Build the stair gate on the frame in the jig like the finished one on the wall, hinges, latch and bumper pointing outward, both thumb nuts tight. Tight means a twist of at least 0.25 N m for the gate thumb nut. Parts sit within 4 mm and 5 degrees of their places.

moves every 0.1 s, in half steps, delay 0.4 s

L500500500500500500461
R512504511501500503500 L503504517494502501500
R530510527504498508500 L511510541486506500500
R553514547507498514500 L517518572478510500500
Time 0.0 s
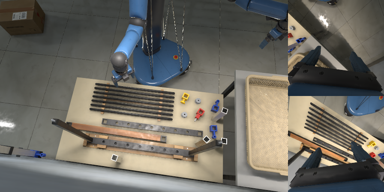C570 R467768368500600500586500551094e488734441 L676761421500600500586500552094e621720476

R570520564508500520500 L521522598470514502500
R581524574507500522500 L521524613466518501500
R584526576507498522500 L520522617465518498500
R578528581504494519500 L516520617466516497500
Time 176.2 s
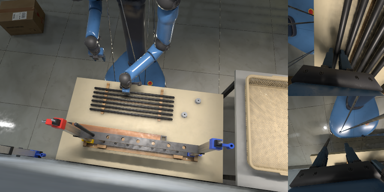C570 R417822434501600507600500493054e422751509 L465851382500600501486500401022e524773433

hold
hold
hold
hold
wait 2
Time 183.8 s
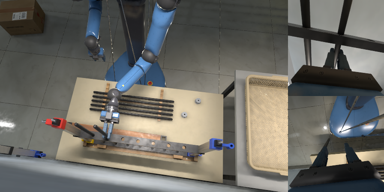C570 R417822434501600507600500493054e422751509 L446764287485500401599501485015e505768408

L500500500500500500515
hold
hold
hold
hold
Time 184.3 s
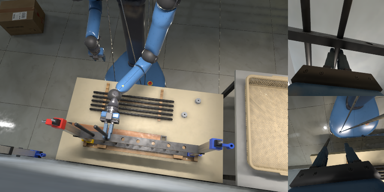C570 R417822434501600507600500493054e422751509 L446765287485500401599500485015e505768408

hold
L503500514
L507500541
L513502559502498501500
L518504563504498505500
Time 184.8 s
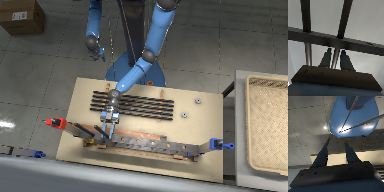C570 R417822434501600507600500493054e422751509 L446765287485500401599500485030e505768408

L529520558511494512492
L547542548523488523500
L556560542532484531500
L556570538536482536500
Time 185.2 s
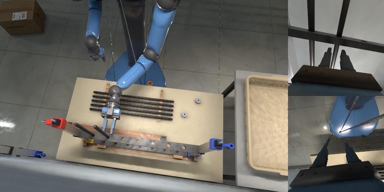C570 R417822434501600507600500493054e422751509 L448766297486501401599501486030e510771416

L553574540539480536500
L548576544540480534500
L541574550541480532500
L536574553542480531500
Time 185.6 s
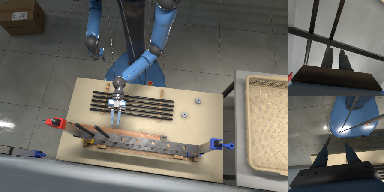C570 R417822434501600507600500493054e422751509 L458776308494518402597522498022e517773425

L531572557542478531500
L526570561543478529500
L524568564544478527500
L522566568544476527500
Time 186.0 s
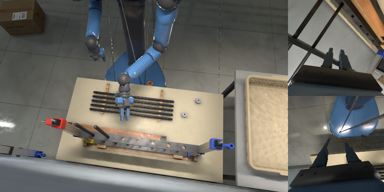C570 R417822434501600507600500493054e422751509 L469793318500546411587544523022e522773430

L521564569545476526500
L522562571547476524500
L522560571545474523500
L522560568545474523500
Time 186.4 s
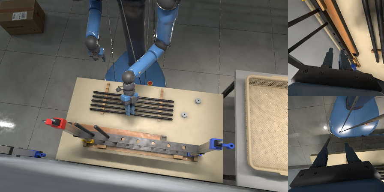C570 R417822434501600507600500493054e422751509 L475809332500573432570549552022e526773434

L524560569545474523500
L524554569545474523500
L520550567543474522500
L518546563540476522500
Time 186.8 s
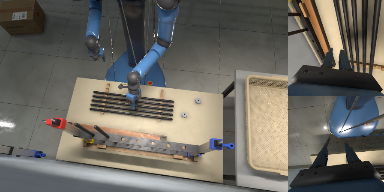C570 R417822434501600507600500493054e422751509 L480824350493593464545535582022e528773438

L513536552534480521500
L508524539526484515500
L506512523516490508500
L503504509
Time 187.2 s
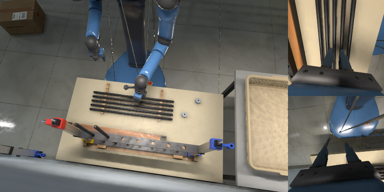C570 R417822434501600507600500493054e422751509 L484835363482598490525514596022e529773442

hold
hold
hold
L498520499
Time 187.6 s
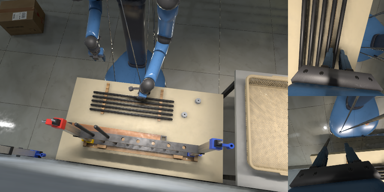C570 R417822434501600507600500493054e422751509 L486839371472596504514499599022e528773443

L498538499497500501500
L501538498
L500532500
L500528500
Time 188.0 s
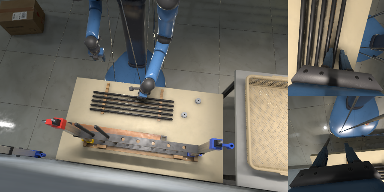C570 R417822434501600507600500493054e422751509 L486841371473596504514500599022e528773443

L500524500
L500514500
L500504500
hold
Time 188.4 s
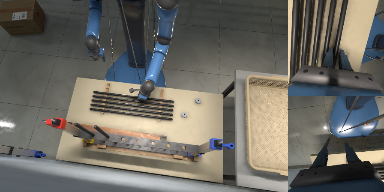C570 R417822434501600507600500493054e422751509 L486849371472596503514501599022e528773442

L500500500500500500478
hold
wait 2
L500498500
hold
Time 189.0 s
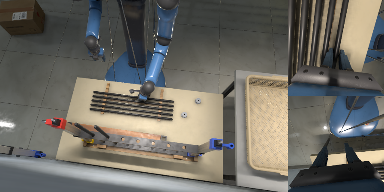C570 R417822434501600507600500493054e422751509 L486851371472596503514501599022e528773441

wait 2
L500472500
L499444497500502500500
L498428492498504499500
L498418484496506499500
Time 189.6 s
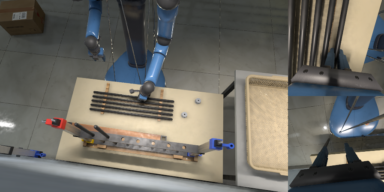C570 R417822434501600507600500493054e422751509 L486851371473596503514501599015e528773441

L495412465488516497500
L489412444480524494500
L486416435478528493500
L487420433478528493500
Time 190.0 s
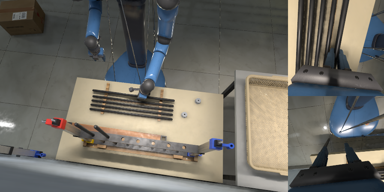C570 R417822434501600507600500493054e422751509 L486838369474596503516502599015e528773442

L487422433476528493500
L485422437475526490500
L485420439475526490500
L485420439475526490500
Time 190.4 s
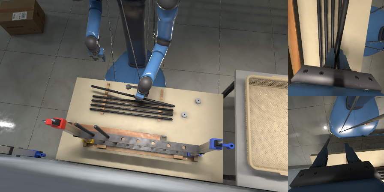C570 R417822434501600507600500493054e422751509 L483819357478597493535514592015e525773433

L485418439475526488500
L484414441475526488500
L483412443475524488500
L483410443475524488500
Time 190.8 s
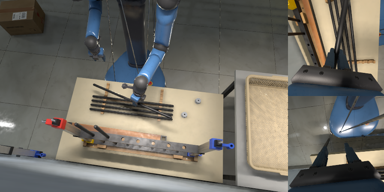C570 R417822434501600507600500493054e422751509 L480802343483596478556528578015e520773423

L484406446475524488500
L484402448476522486500
L483398450474522485500
L485396451473522487500
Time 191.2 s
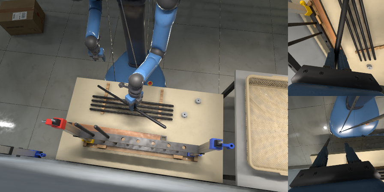C570 R417822434501600507600500493054e422751509 L477783330487592462573534559015e514770411

L487392455471520485500
L489388456472518484500
L490384457471518483500
L491382460471518483500
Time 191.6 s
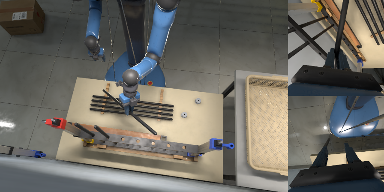C570 R417822434501600507600500493054e422751509 L473761318489584447586534537015e506765399

L494380462470516484500
L496376463470514484500
L499376466468512483500
L502376465467510485500
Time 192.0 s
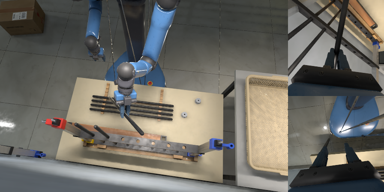C570 R417822434501600507600500493054e422751509 L471735308491572431595528516015e499757387

L503380463467510485500
L501388462466508487500
L496410459469508489500
L489436456473510489500
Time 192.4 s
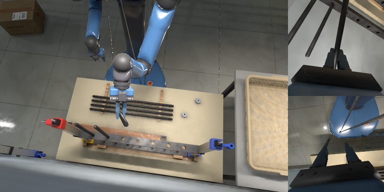C570 R417822434501600507600500493054e422751509 L470708300491555417599516500015e492747377

L482470459481510492500
L477496466489508495500
L486504481
L496502495
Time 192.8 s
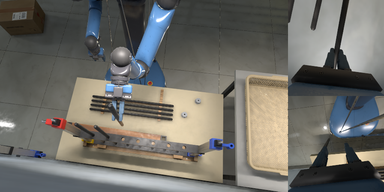C570 R417822434501600507600500493054e422751509 L470686290490534407599504491015e490740371

hold
hold
hold
hold
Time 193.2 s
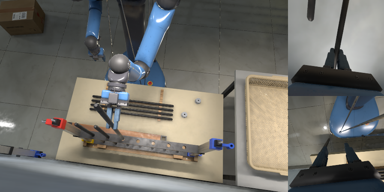C570 R417822434501600507600500493054e422751509 L466684284487528405599500486015e491740371

L499510502500502500500
L499520502
L501522503
L501522503
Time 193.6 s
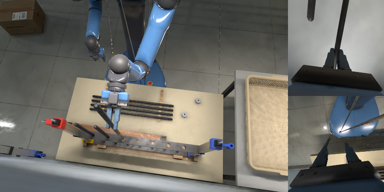C570 R417822434501600507600500493054e422751509 L466684284487528405599500486015e491740371

L500522500
L500522500
L500530500
L500540500
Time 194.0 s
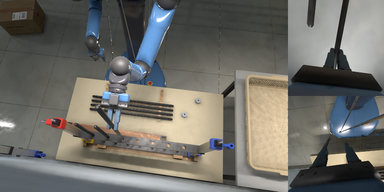C570 R417822434501600507600500493054e422751509 L466689284486528405599500485015e493743373

L501562503
L501584503
L500598500
L500602500
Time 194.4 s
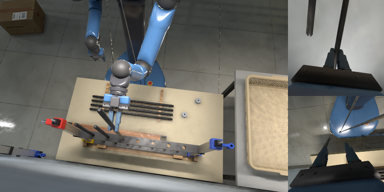C570 R417822434501600507600500493054e422751509 L466697284486528405599500485015e495748377

L502602501
L501604503
L501604503
L499602502
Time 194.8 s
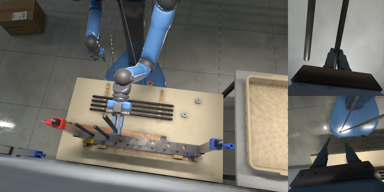C570 R417822434501600507600500493054e422751509 L466718284486527405599500485015e501759389

L500596500
L500588500
L502564501
L501542503
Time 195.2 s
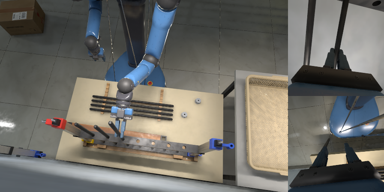C570 R417822434501600507600500493054e422751509 L466741284486527405599500485015e507766401

L501528503
L499524502
L500522500
L500522500
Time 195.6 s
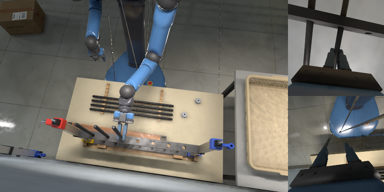C570 R417822434501600507600500493054e422751509 L466756284486528405599500485015e510768406

L500520500
L501520503
L501512503
hold
